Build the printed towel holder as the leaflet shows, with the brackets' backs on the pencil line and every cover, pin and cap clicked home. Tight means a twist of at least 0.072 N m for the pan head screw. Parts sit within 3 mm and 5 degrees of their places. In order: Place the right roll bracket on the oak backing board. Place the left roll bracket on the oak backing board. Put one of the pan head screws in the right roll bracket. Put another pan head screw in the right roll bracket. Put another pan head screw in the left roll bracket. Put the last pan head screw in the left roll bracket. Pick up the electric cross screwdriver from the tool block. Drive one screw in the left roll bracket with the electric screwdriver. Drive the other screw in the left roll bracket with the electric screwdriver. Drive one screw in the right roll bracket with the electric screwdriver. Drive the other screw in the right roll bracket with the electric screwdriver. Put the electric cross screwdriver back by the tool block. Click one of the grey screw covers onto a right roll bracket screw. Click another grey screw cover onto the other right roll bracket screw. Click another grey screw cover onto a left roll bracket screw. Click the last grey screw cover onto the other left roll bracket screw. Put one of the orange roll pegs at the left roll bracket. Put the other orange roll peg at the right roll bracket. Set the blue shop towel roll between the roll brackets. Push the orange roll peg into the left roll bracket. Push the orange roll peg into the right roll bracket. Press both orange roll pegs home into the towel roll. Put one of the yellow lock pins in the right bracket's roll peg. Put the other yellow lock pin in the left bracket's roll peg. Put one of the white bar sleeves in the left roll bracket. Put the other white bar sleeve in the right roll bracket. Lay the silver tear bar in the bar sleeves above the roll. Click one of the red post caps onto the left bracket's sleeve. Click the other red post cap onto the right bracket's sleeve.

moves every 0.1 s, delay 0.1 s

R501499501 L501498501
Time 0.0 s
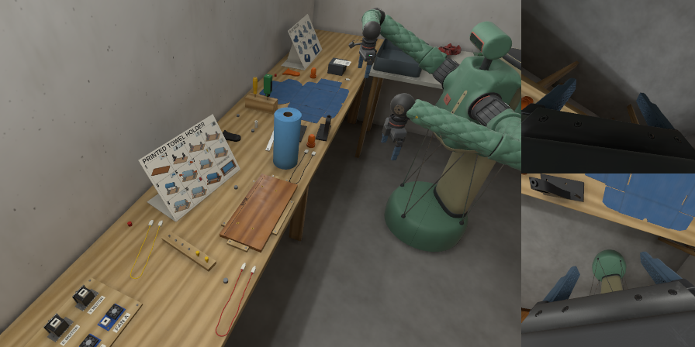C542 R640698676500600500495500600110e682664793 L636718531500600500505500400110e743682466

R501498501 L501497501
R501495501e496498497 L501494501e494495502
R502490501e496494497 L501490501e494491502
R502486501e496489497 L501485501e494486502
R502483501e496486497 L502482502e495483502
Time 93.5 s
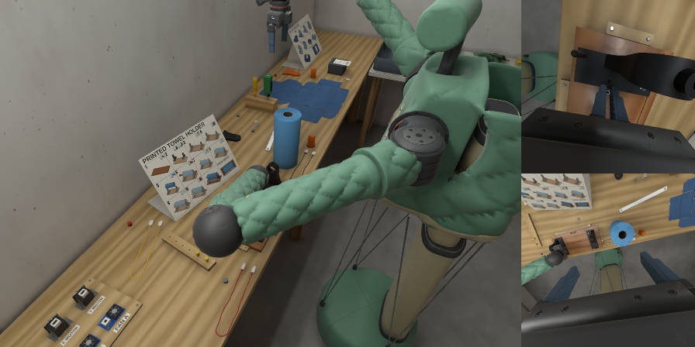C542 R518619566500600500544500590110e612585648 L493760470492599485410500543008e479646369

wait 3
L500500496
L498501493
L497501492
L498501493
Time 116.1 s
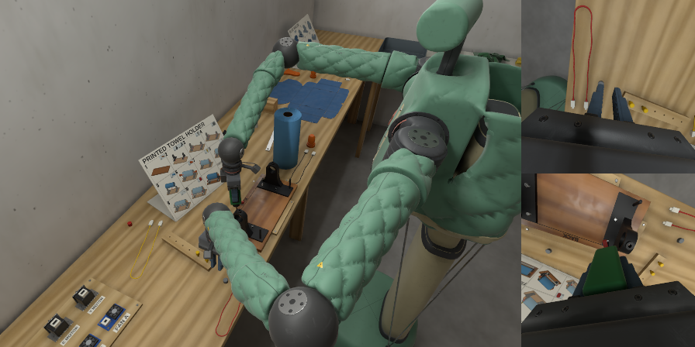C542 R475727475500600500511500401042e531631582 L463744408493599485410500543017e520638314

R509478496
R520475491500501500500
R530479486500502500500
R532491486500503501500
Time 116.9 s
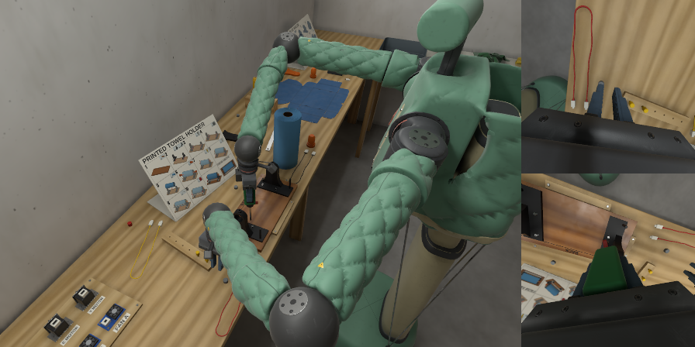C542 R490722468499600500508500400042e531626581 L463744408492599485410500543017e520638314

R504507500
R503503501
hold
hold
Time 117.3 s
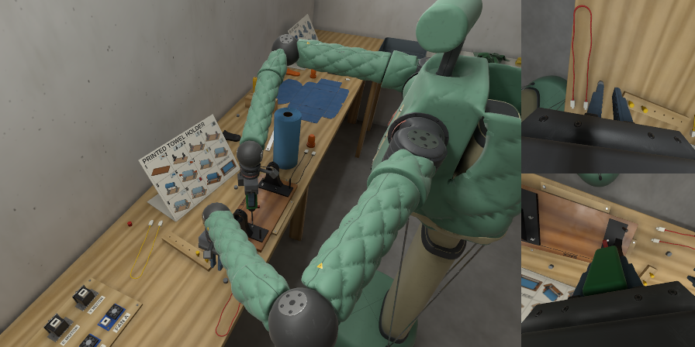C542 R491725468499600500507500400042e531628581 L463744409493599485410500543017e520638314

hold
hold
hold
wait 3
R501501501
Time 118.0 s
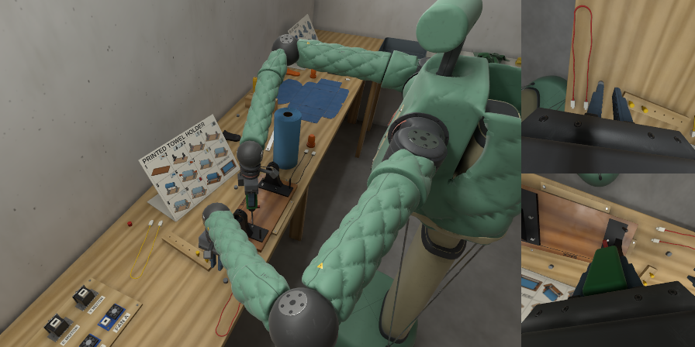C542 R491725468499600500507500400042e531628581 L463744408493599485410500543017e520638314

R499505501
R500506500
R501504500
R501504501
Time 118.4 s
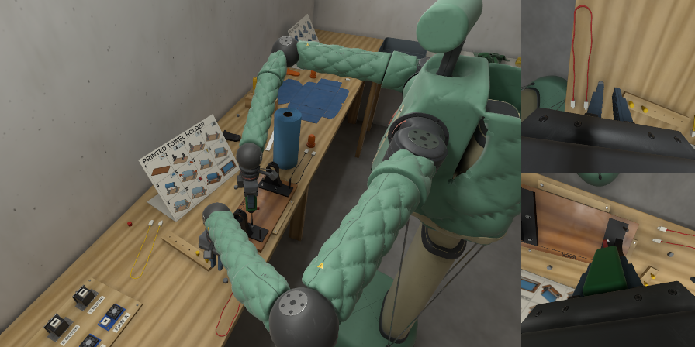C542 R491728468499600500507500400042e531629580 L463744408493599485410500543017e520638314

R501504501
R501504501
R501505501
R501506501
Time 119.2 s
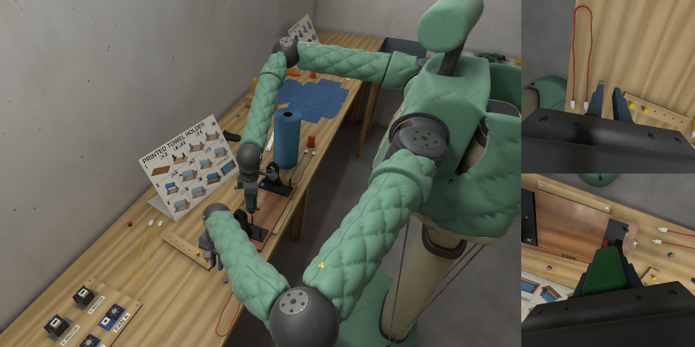C542 R491728468500600500507500400042e530630580 L463744408493599485410500543017e520638314

R501506501
hold
hold
hold
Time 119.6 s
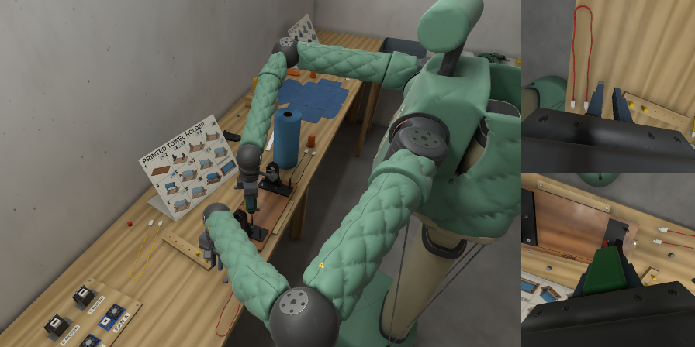C542 R491728468500600500507501400042e530630580 L463744408493599485410500543017e520638314

R501505501
hold
R502506501
hold
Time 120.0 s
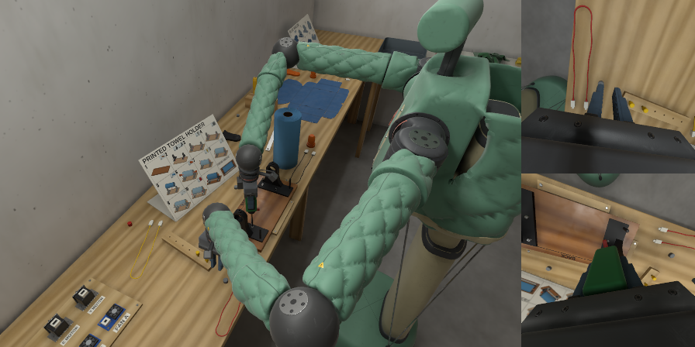C542 R491728468500600500507500400042e530630580 L463744408493599485410500543017e520638314

hold
R501506501
hold
R501506501
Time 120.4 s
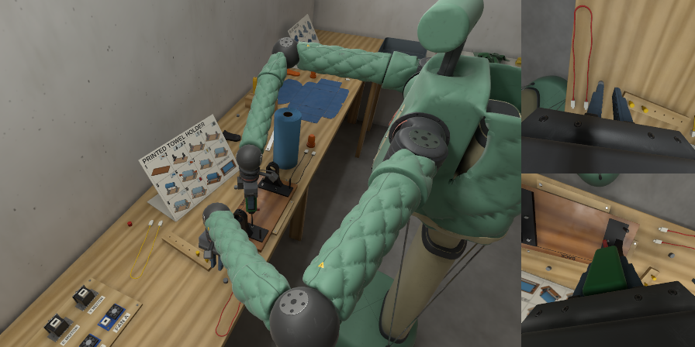C542 R491729468500600501507501400042e530630580 L463744408493599485410500543017e520638314

hold
hold
R501506501
hold
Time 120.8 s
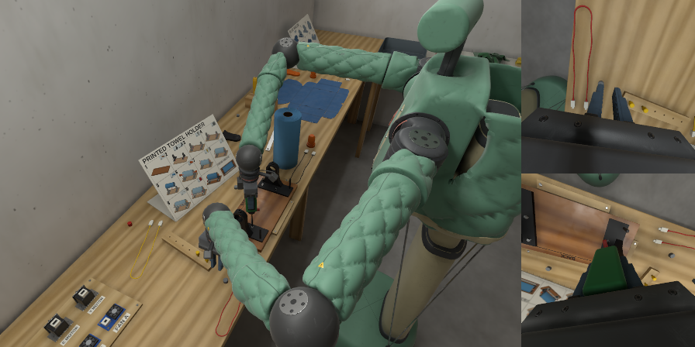C542 R491729468500600500507501400042e530631580 L463744408493599485410500543017e520638314

hold
R501506501
hold
hold
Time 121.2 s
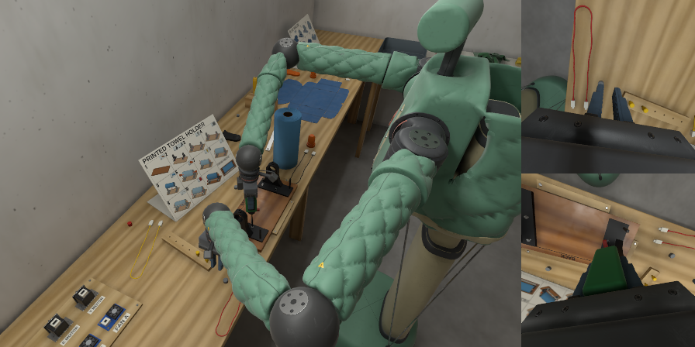C542 R490729468500600501507501400042e530631580 L463744408493599485410500543017e520638314

hold
hold
R502506501
hold
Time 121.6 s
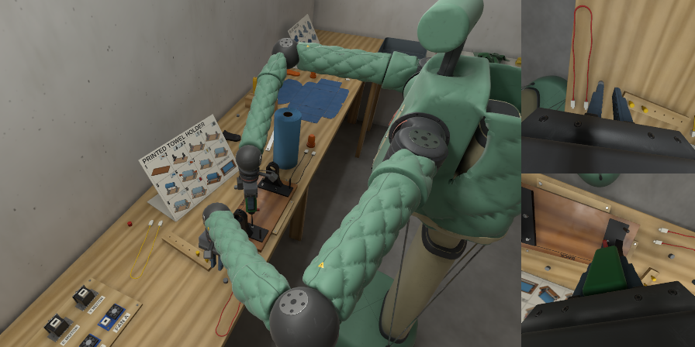C542 R490729468500600500509500400042e530631580 L463744409493599485410500543017e520638314

hold
hold
R501502501
R501499501
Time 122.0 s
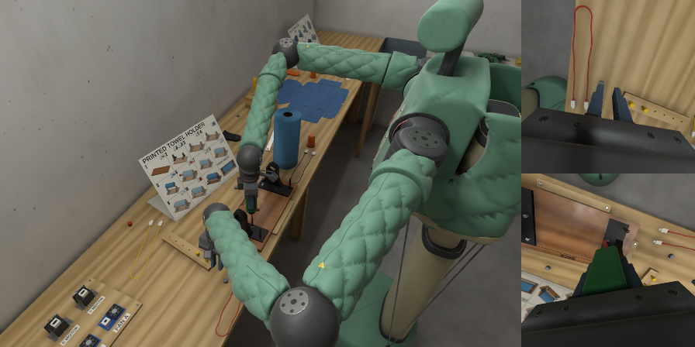C542 R491729468499600500509501400042e530631580 L463744408493599485410500543017e520638314

R501498501499500501500
R501498501499499501500
R501498501500498501500
R502497500500498501500
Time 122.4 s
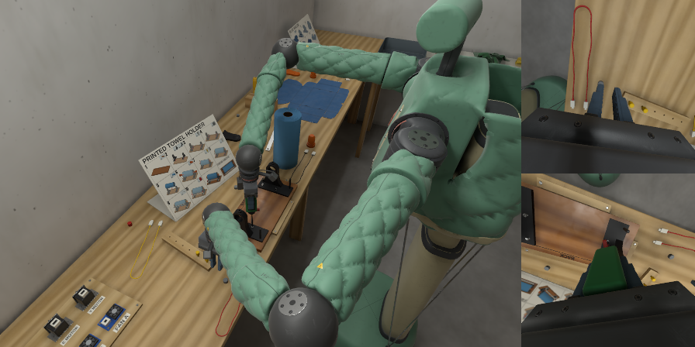C542 R490729468500600500510500401042e531631580 L463744409493599485410500543017e520638314

R502495500
R501492500
R501491500
R502492501
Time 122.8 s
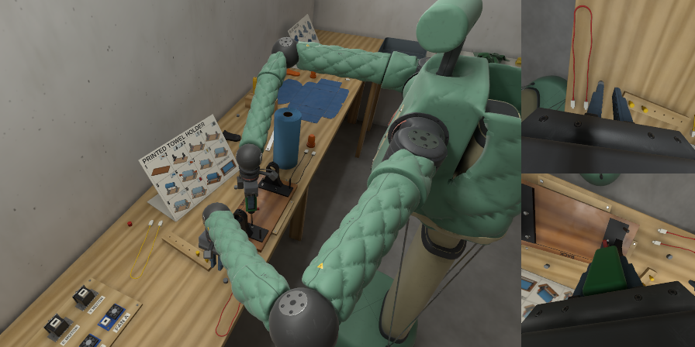C542 R490727468499600500511500401042e531630581 L463744408493599485410500543017e520638314

R502495501
hold
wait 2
R504487506
R508476514
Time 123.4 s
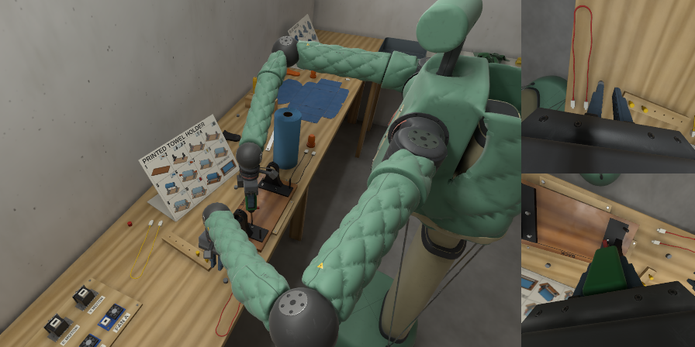C542 R491726468499600500511500401042e531628582 L463744408493599485410500543017e520638314

R514470529
R520471542500501500500e519483537
R523476549e523484541
R525483552500501500500e526487542
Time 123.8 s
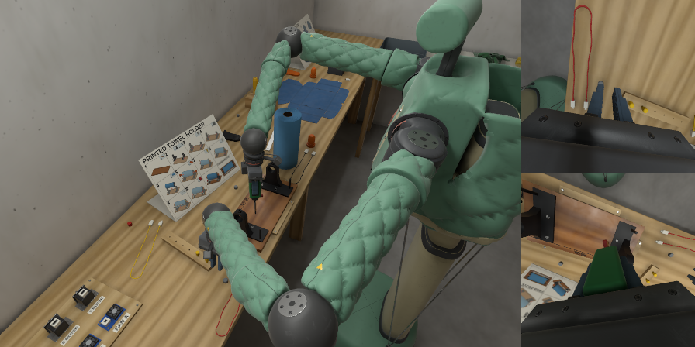C542 R496715481499600500510500401042e540620597 L463744409493599485410500543017e520638314

R526491552500501500500
R526496553
R526503550500501500500
R526509548e530506537
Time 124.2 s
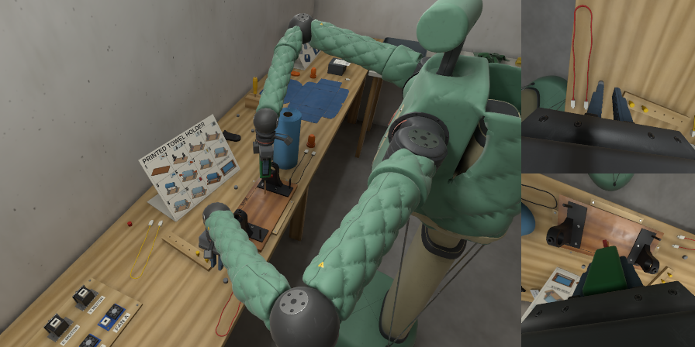C542 R507713502498600499509500400042e554617617 L463744409492599485410500543017e521638314

R524514543501501500500e527507532
R520517534501501500500e520510523
R514517524500501500500e514512516
R509513516e508510509
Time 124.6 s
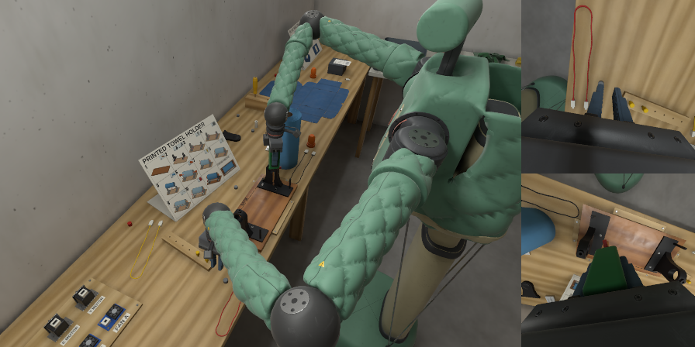C542 R516719519498600500508500400042e564620628 L463744408493599485410500543017e521638314

R505511508
R503508503
R502505501
R502500501
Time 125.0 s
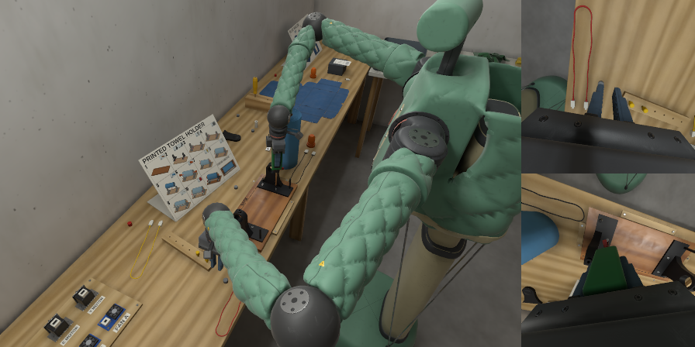C542 R517725522498600500508500400042e565623630 L463744408493599485410500543017e521638314

hold
hold
hold
hold
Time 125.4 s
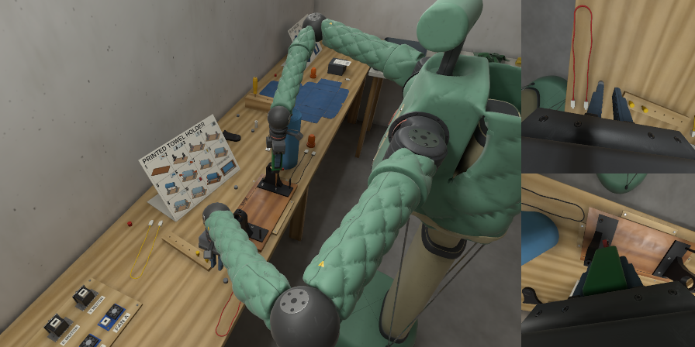C542 R517725522498600500507500400042e565623630 L463744409493599485410500543017e521638314

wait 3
R502501500
R501505500
R501506500
R501505500
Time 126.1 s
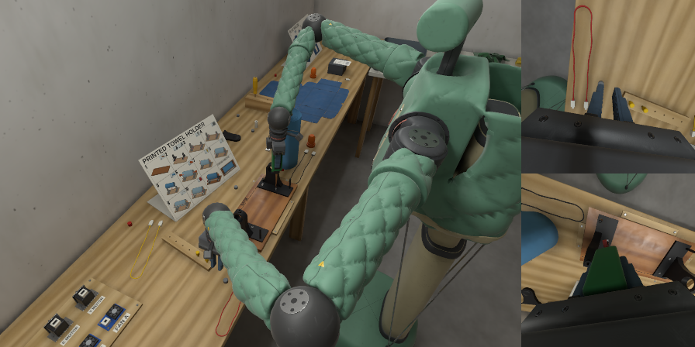C542 R517727522498600500507500400042e565625630 L463744408493599485410500543017e521638314

R502504501
R501504501
R501504500
R501505500
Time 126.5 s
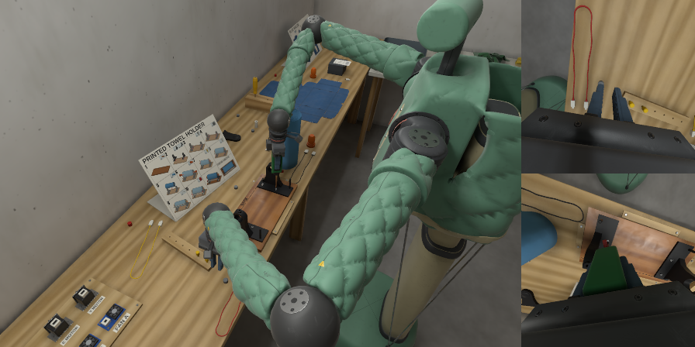C542 R517728522498600500508500400042e564625629 L463744408492599485410500543017e520638314

hold
R501506501
hold
hold
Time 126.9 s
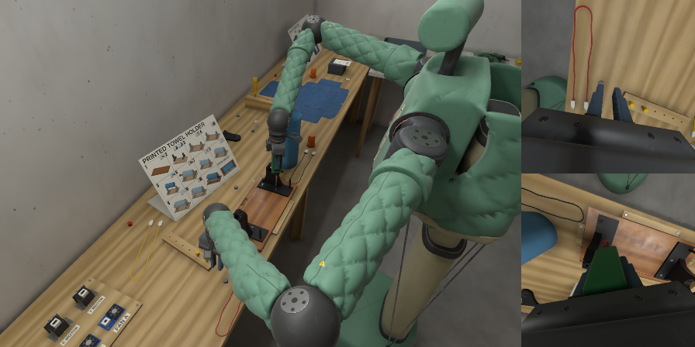C542 R517728522499600500508500400042e564625629 L463744408493599485410500543017e520638314

hold
hold
hold
hold
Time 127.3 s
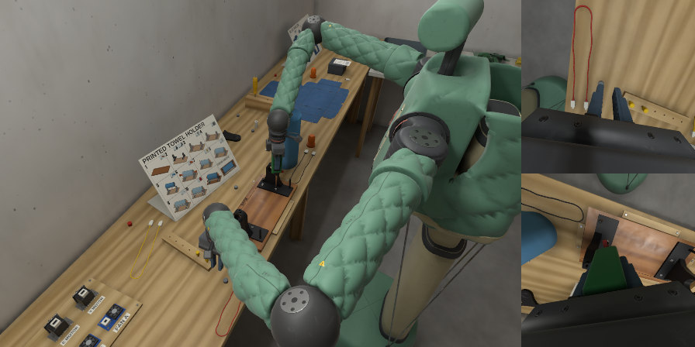C542 R517728522499600500508500400042e564626629 L463744408493599485410500543017e520638314

R502506500
hold
hold
R501506501
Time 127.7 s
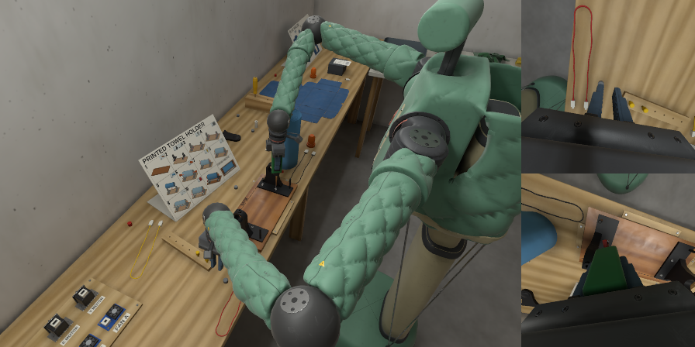C542 R517728522499600500508500400042e564626629 L463744408493599485410500543017e520638314

hold
hold
hold
hold
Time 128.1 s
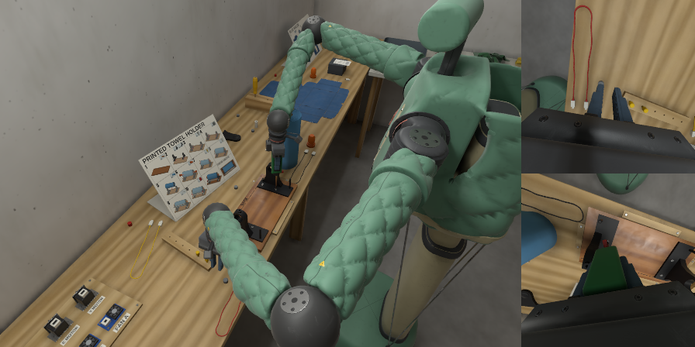C542 R517729522499600500508500400042e564626629 L463744408493599485410500543017e520638314

R502506500
hold
hold
R501506501
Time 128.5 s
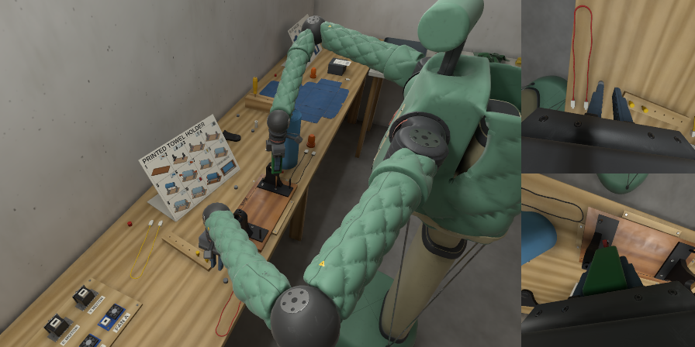C542 R517729522499600500508500400042e564626629 L463744408493599485410500543017e520638314

hold
hold
hold
hold
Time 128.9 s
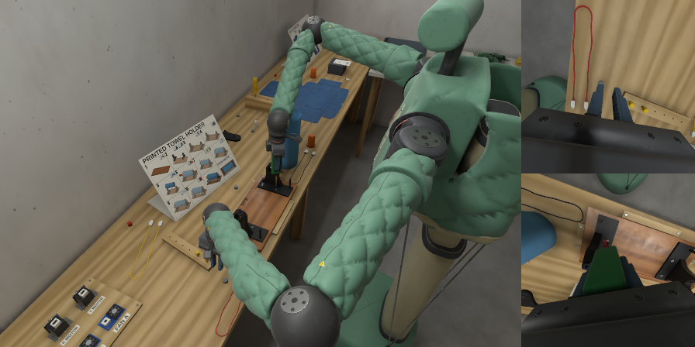C542 R517729522499600500508500400042e564626629 L463744408493599485410500543017e520638314

R502505501500501501500
hold
hold
hold
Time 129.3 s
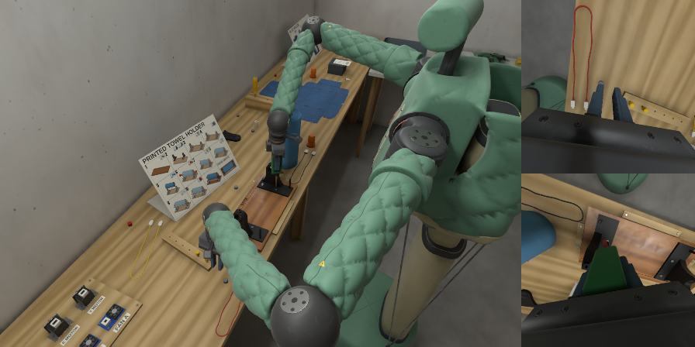C542 R517729522499600500509500400042e564626629 L463744408493599485410500543017e520638314

hold
R501501500
R501498500
R501498500500500501500
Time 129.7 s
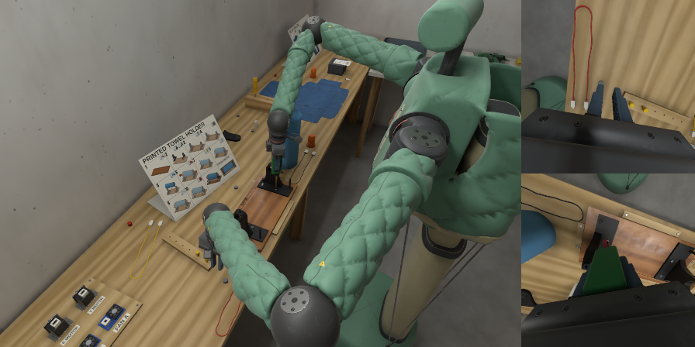C542 R517729522499600500509500400042e564626629 L463744408493599485410500543017e520638314

R502498501500499501500
R502498501500499501500e498499498
R502497501500498501500e498499498
R501495500e497500497
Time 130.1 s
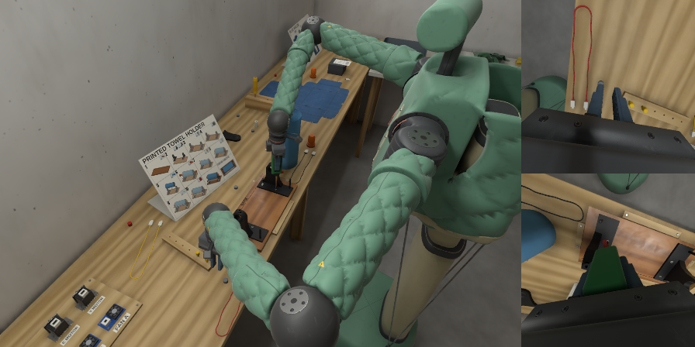C542 R517729522498600500510500400042e565626629 L463744408493599485410500543017e521639314

R501492500e497498497
R501491500e498497498
R502493501e499498499
R502496501
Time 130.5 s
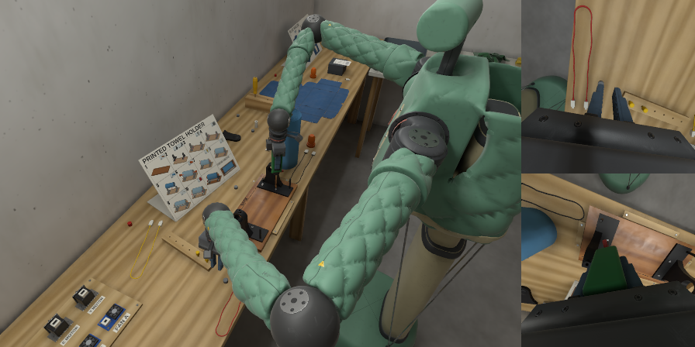C542 R517727522498600500511500401042e565624629 L463744408493599485410500543017e521639314

hold
hold
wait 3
R501499500
hold
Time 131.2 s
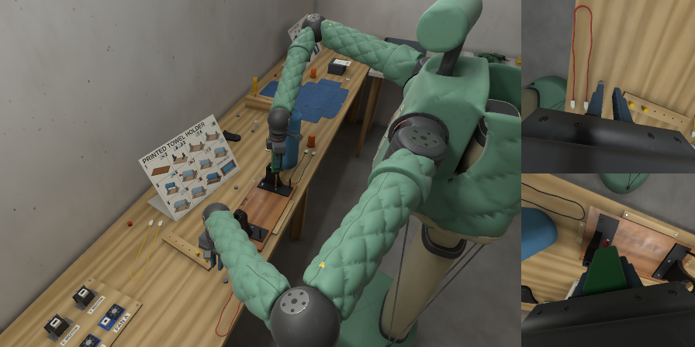C542 R517727522498600500511500401042e565624629 L463744408493599485410500543017e521638314

hold
hold
R498488502
R493479504500501500500
R483476508
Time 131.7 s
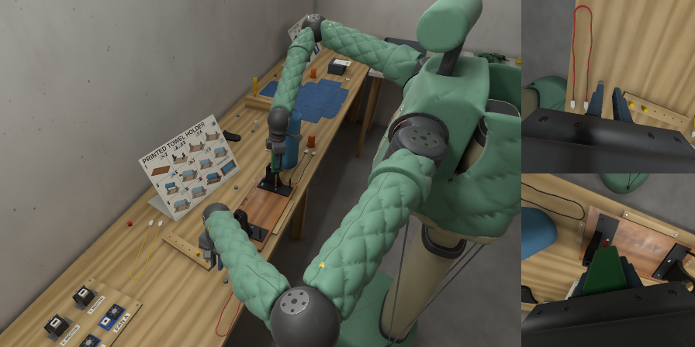C542 R516724522498600500511500401042e565622630 L463744408493599485410500543017e521638314

R474481513500502500500
R471491514e497498497
R476502513500502500500e494504495
R484509509e493509495
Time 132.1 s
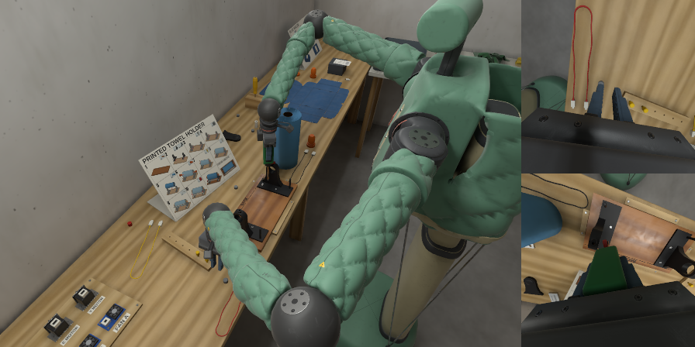C542 R505719527498600500509500400042e566620630 L463744408493599485410500543017e521638314

R492511506e494512496
R499510503e496510498
R501507501e496508498
Re495506496
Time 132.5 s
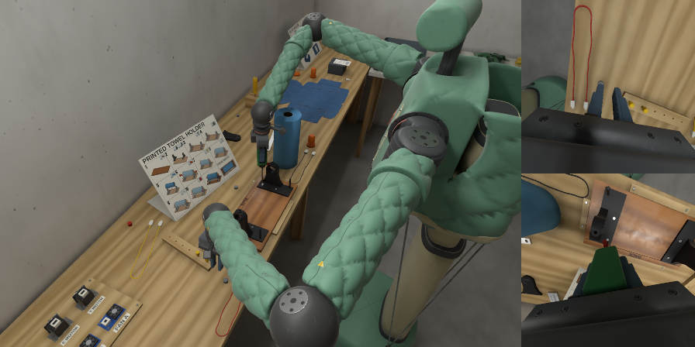C542 R502724529498600500508500400042e565623630 L463744409493599485410500543017e521638314

R502500500
hold
hold
hold
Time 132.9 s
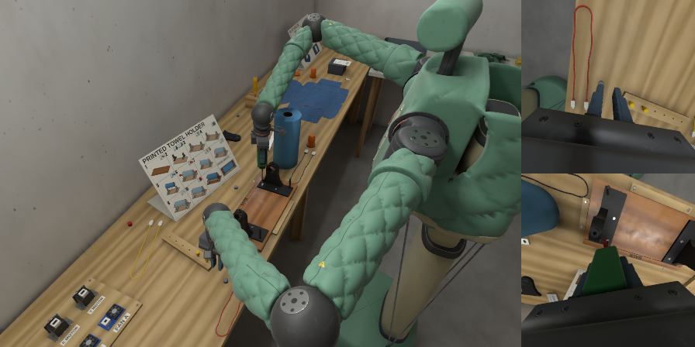C542 R502725529498600500508500400042e565623629 L463744408493599485410500543017e521638314

hold
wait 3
R501501500
R501504501
R501505501
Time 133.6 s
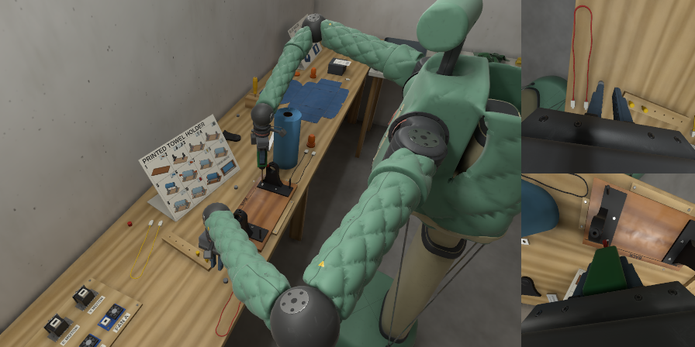C542 R502726529498600500508500400042e564624629 L463744408493599485410500543017e521638314

R501504501
R502504500
R502504500
R501505500
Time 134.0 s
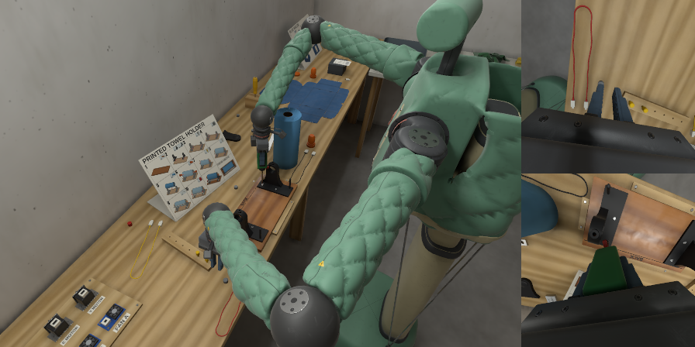C542 R502728529498600501508501400042e564625629 L463744408492599485410500543017e521638314

R501505501
hold
R501506501
hold
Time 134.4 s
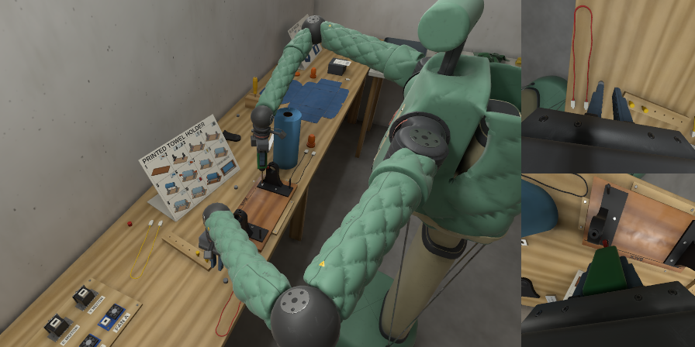C542 R501728529499600500508501400042e564625629 L463744408493599485410500543017e520638314

hold
hold
hold
hold
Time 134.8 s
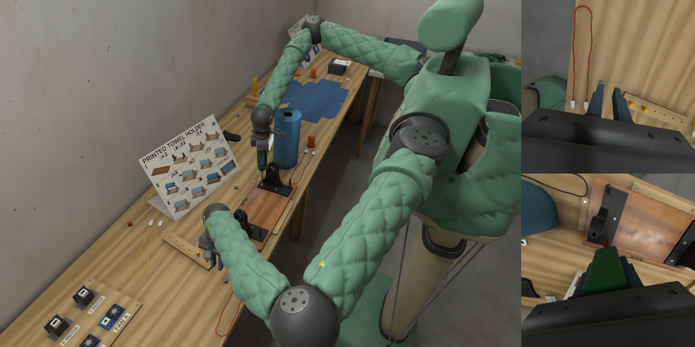C542 R502728529499600501508501400042e564625629 L463744408493599485410500543017e520638314

R501506501
hold
hold
hold
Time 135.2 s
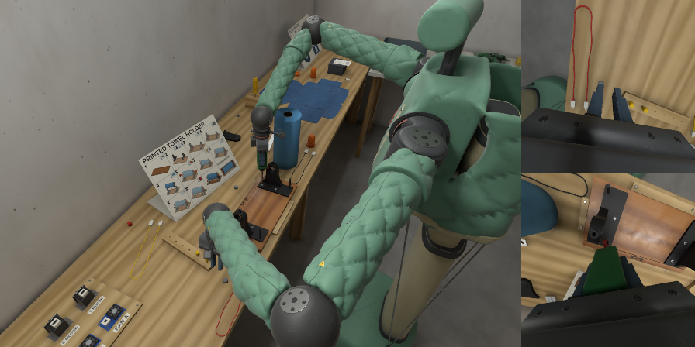C542 R501728529499600500508501400042e564626629 L463744408493599485410500543017e520638314

R502506501
hold
hold
hold
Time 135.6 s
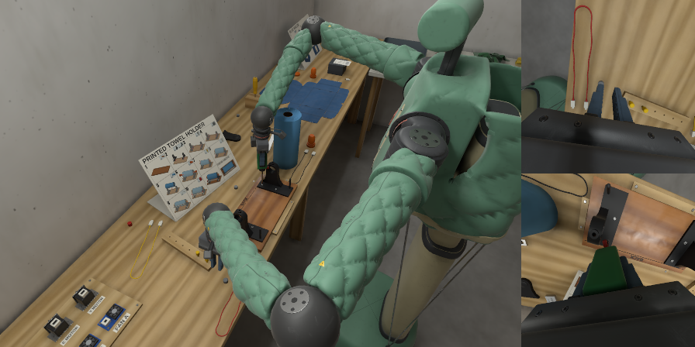C542 R502729529499600500508501400042e564626629 L463744408493599485410500543017e520638314

R501506501
hold
hold
hold
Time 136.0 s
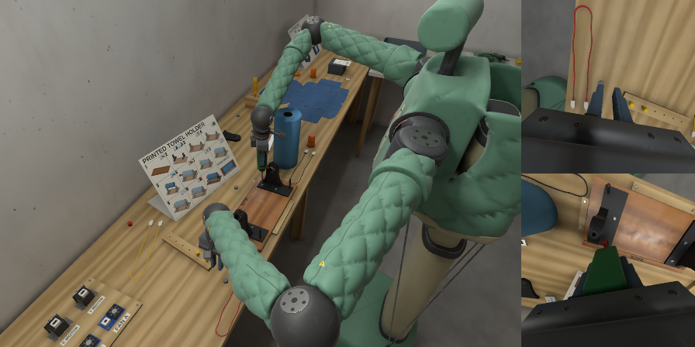C542 R501729529499600500508501400042e564626629 L463744408493599485410500543017e520638314

hold
R502506501
hold
hold
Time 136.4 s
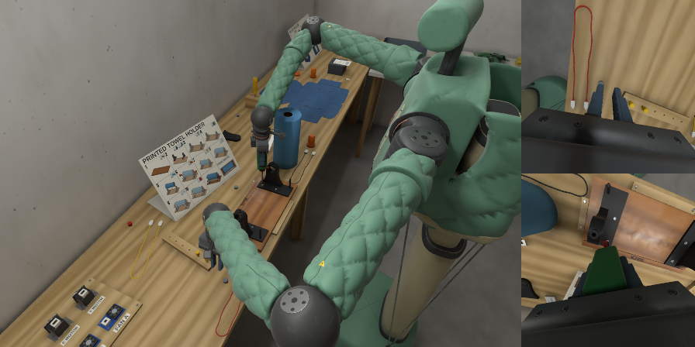C542 R502729529499600500508501400042e564626629 L463744408493599485410500543017e520638314

hold
hold
hold
R501502500
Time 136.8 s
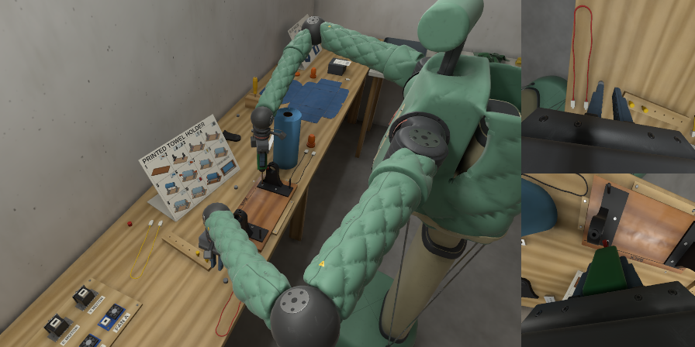C542 R502729529499600500509500400042e564626629 L463744408493599485410500543017e520638314

R501498500
R501498500500501501500
R502498500500500501500
R502498500500500501500
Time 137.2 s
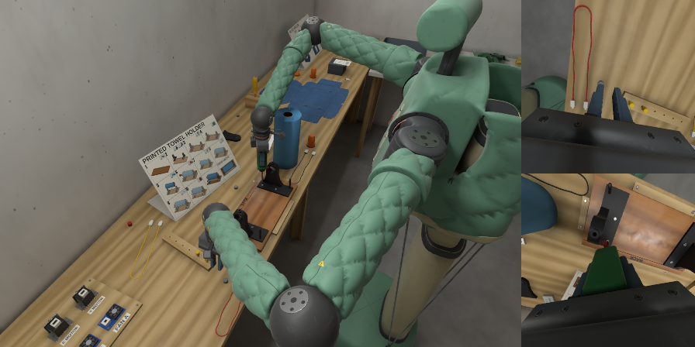C542 R501729529499600500510500401042e564626629 L463744409493599485410500543017e521638314

R502497500500499501500
R501495501
R501492501
R501490501
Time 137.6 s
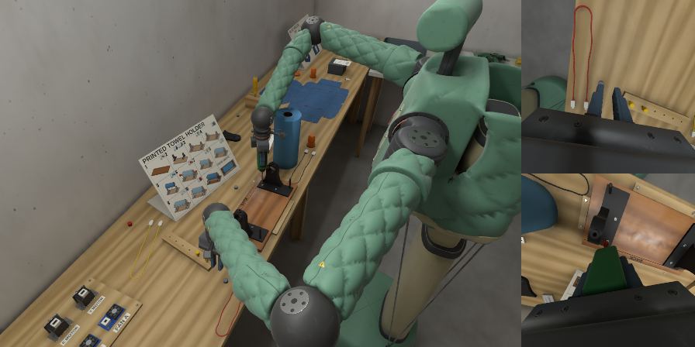C542 R501728529498600500511500401042e564626629 L463744408493599485410500543017e521638314

R502492500
R502495500e496499496
Re496500496
hold
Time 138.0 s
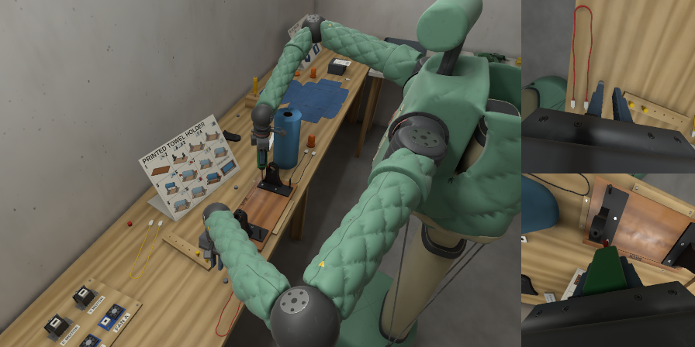C542 R501726529498600500511500401042e564624629 L463744408493599485410500543017e521638314

hold
R501487505
R501475512
R501466526499499500500
